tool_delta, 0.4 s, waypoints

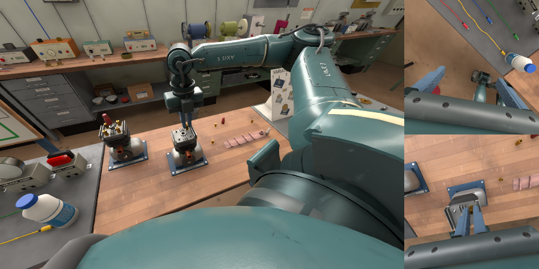R -55 317 371, 0 100 -1, 93 0 37, 9. L -532 238 -56, 1 100 0, 61 0 79, 110. Base. Head -40 45. Camera 497, 0 71 71, 100 0 0

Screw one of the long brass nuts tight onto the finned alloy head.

R500500500500501604497 L500500500
